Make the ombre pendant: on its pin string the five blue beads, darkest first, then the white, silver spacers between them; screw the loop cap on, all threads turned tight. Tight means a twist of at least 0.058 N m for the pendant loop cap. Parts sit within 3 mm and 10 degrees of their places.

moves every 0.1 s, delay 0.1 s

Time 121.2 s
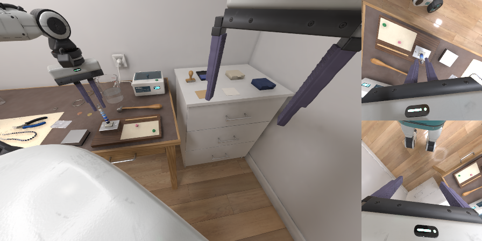C543 R532538299500600500417500555128e577483240 L418576349500600500429500429021e382505283

L500499501500472500500
L500500500500486500500
hold
hold
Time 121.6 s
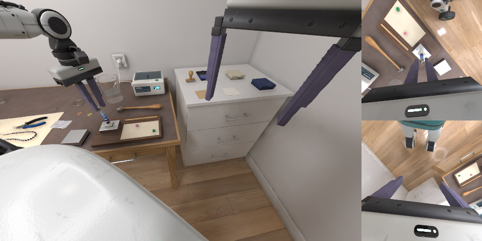C543 R532538299500600500417500555128e577483240 L418576349499600500457500410021e383502283

L500499500500501500478
hold
L500500500
hold
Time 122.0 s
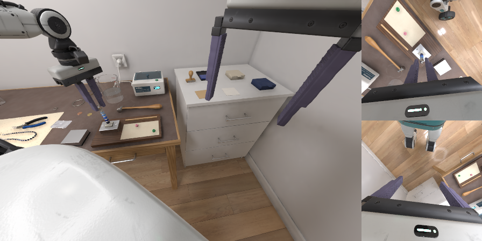C543 R532538299500600500417500555128e577483241 L418576349499600500457499410012e383502283

hold
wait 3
L500501500500514499500
L500501500500529499500
L500501500500540500500
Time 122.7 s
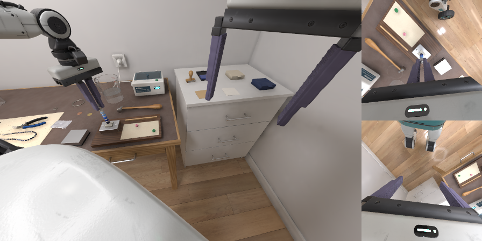C543 R532538299500600500417500556128e577483241 L418576349500600500444500417011e382504283

L500501500500548500500
L500501500500551500500
L500500500500551500500
L500500500500551500500
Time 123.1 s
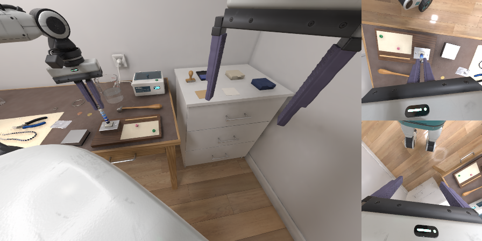C543 R532538299500600500417500555128e577483240 L418576349500600500403500475011e380510284

L500500500500551500500
L500500500500551500500
L499500500500551500500
L499500500500551500500
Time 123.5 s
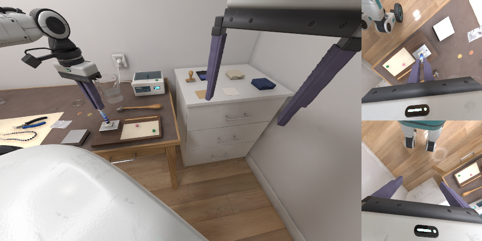C543 R532538299500600500417500555128e577483240 L418576349500600500414500551011e379514285

L499500500500551500500
L499500500500551500500
L499500500500551500500
L499500500500551500500
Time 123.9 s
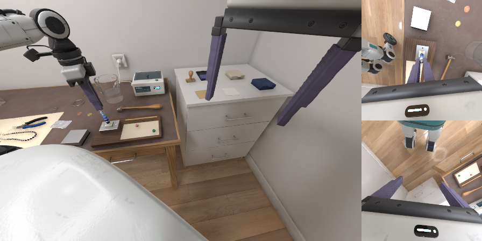C543 R532538299500600500417500555128e577483240 L418576349501600500475500597011e378517286

L499500501500551500500
L499500501501551500500
L499500501501551500500
L499500501501551500500
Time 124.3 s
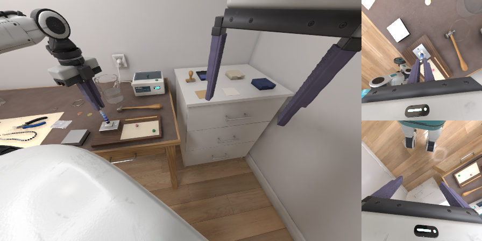C543 R532538299500600500417500555128e577483241 L418576349501600499551500586011e378519287

L499500501500551500500
L499500502500551500500
L499500502501550500500
L499500502501544500500
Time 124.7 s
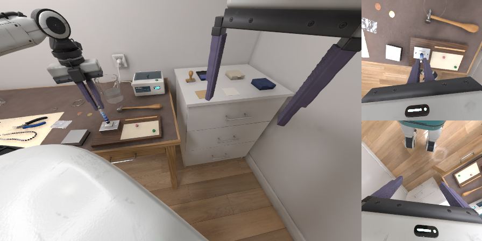C543 R532538299500600500417500555128e577483241 L418576349500600499594500535011e378521287

L499500502501534500510
L500500502501519500500
hold
L500500501500501500500
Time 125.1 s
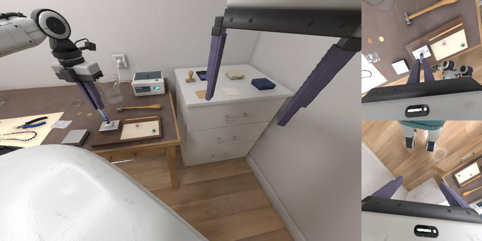C543 R532538299500600500417500555128e577483241 L418576349500600500599500484022e378522287

hold
L500500500
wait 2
L500500500501486500500
L500500500501470500500
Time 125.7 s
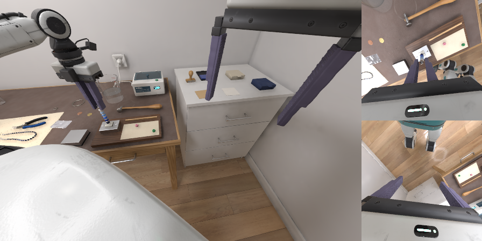C543 R532538299500600500417500555128e577483240 L418576349500600499599500486021e378522287

L500500500500459500500
L500500500500452500500
L500500500500450500500
L500500500500449500500
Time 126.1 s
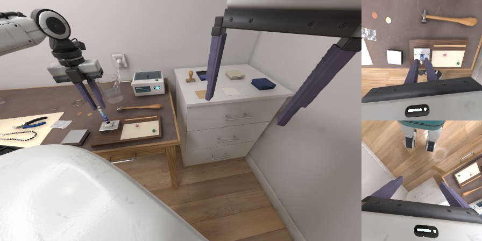C543 R532538299500600500417500555128e577483241 L418576349500600500587500549021e378520287

L500500500500449500500
L500500500500449500500
L500500500500449500500
L500500500500449500500
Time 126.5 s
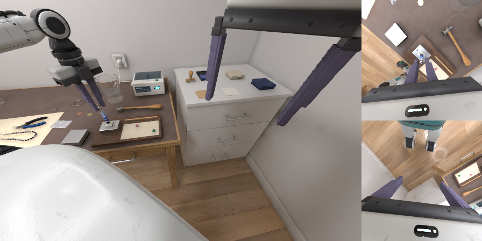C543 R532538299500600500417500555128e577483240 L418576349500600500537500593021e378518286

L500500500500449500500
L500500500500449500500
L500500500500449500500
L500500500500448500500
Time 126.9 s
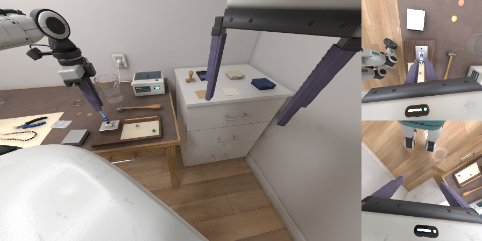C543 R532538299500600500417500555128e577483241 L418576349500600500452500587021e379514285

L500500500500448500500
L500500500500449500500
L500500500500449500500
L501500500500449500500
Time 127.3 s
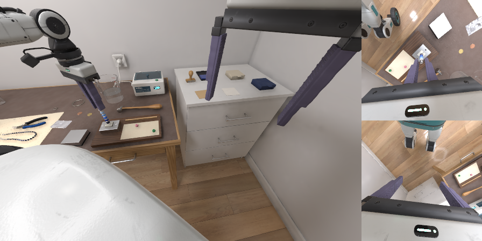C543 R532538299500600500417500555128e577483240 L418576349500600500404500527021e380510284

L500500500500449500500
L500500500500449500500
L500500500500449500500
L500500500500450500500
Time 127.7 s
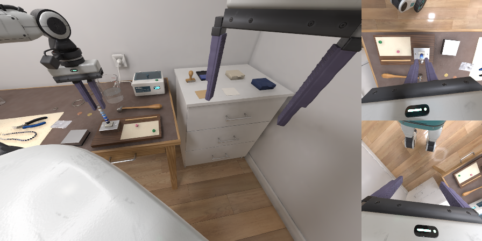C543 R532538299500600500417500555128e577483241 L418576349500600500413500451021e382505284

L500499500501456500500
L500499500501466500500
L500500500500481500500
hold
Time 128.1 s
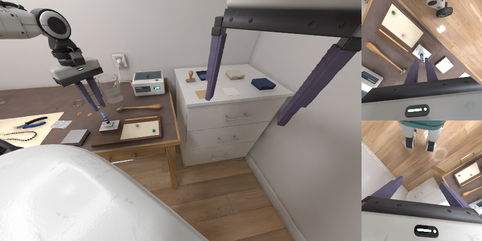C543 R532538299500600500417500555128e577483240 L418576349499600500455500411021e383501283

L500500500500499499500
L500500500500500499479
hold
hold
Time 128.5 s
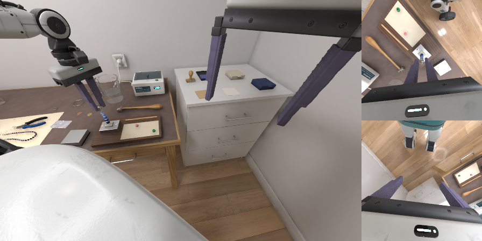C543 R532538299500600500417500555128e577483241 L418576349500600500457500410021e383502283

hold
hold
hold
L500500500500514500500
L500500500500530500500
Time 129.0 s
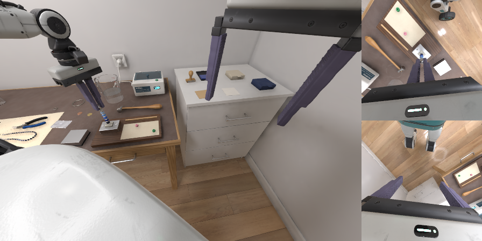C543 R532538299500600500417500555128e577483241 L418576349500600500454500411011e383502283

L500500500500541500500
L500500500500547500500
L500500500500550500500
L500500500500551500500
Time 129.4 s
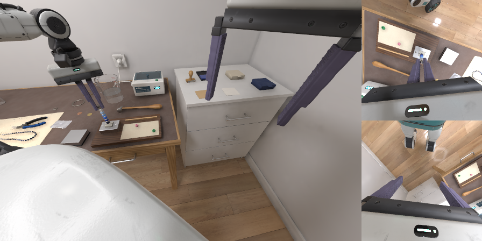C543 R532538299500600500417500555128e577483240 L418576349500600500410500457011e381508284

L500500500500551500500
L500500500500551500500
L500500500500551500500
L499500500500551500500
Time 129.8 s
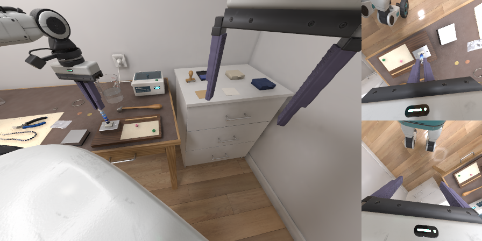C543 R532538299500600500417500555128e577483240 L418576349500600500406500533011e379513285

L499500500500551500500
L499500500500551500500
L499500500500551500500
L499500500500551500500
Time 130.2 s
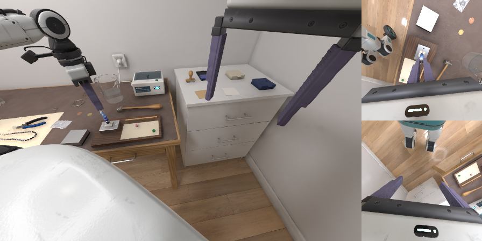C543 R532538299500600500417500555128e577483240 L418576349501600500456500590011e378516286

L499500500500551500500
L499500501500551500500
L499500501500551500500
L498500501501551500500
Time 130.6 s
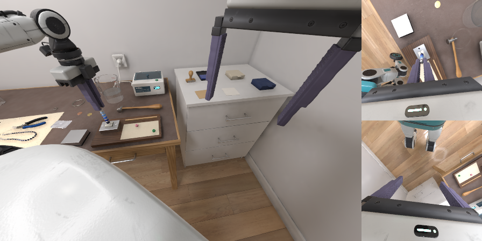C543 R532538299500600500417500555128e577483241 L418576349501600499533501594011e378519287

L499500501501551500500
L499500501501551500500
L499500502500551500500
L499500502500550500500
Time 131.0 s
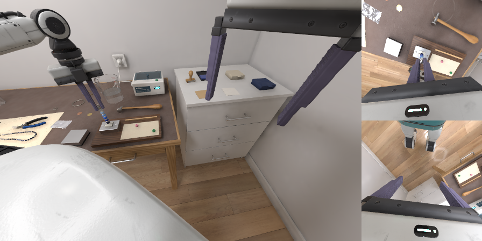C543 R532538299500600500417500555128e577483241 L418576349500600499585500552011e378520287

L499500502501544500500
L499500502501535500510
L499500502501519500500
L500500502501506500500
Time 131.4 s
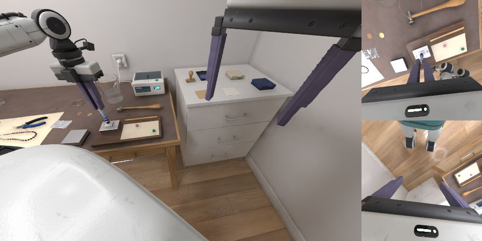C543 R532538299500600500417500555128e577483241 L418576349500600499599500485011e378522287

hold
hold
hold
L500500500500486500500
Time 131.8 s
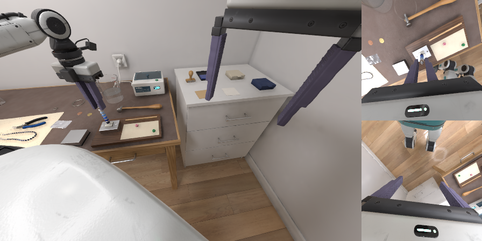C543 R532538299500600500417500555128e577483240 L418576349500600500599500483021e378522287

L500500500500470500500
L500500500500459500500
L500500500500452500500
L500500500500449500500
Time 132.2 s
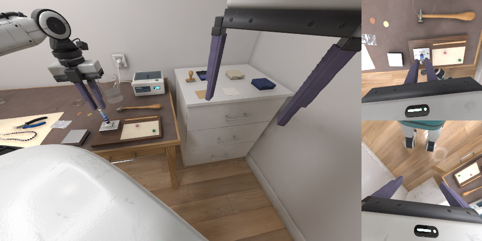C543 R532538299500600500417500555128e577483241 L418576349500600500591500540021e378520287

L500500500500449500500
L500500500500449500500
L500500500500449500500
L500500500500449500500
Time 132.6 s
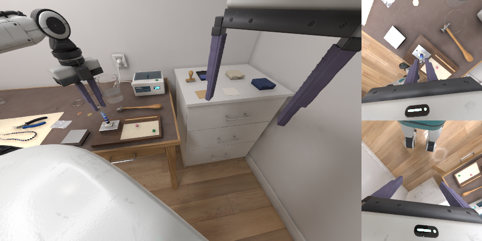C543 R532538299500600500417500555128e577483241 L418576349500600500536500593021e378518286

L500500500500449500500e500497498
L500500500500449500500
L500500500500449500500
L500500500500449501500
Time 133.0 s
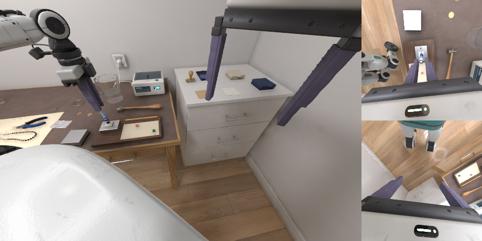C543 R532538299500600500417500555128e577483240 L418576349501600500460500592021e378516285

L500500500500449501500
L500500500500449500500
L500499500500449499500
L500500500500449500500
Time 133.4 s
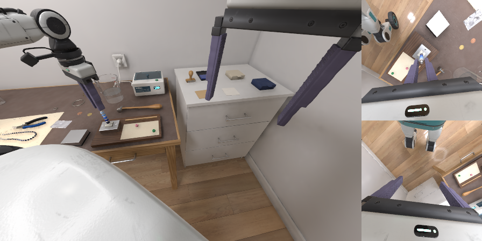C543 R532538299500600500417500555128e577483240 L418576349500600500411500546021e379513285

L500500500500449500500
L500500499500449500500
L500500500500448500500
L500500500500448500500
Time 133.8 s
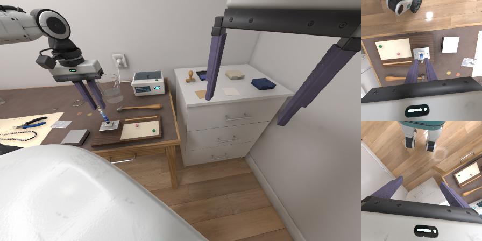C543 R532538299500600500417500555128e577483240 L418576349500600500408500460021e381508284

L500500500501450500500
L500500500501457500500
L500500500500466500500
L500500500500480500500
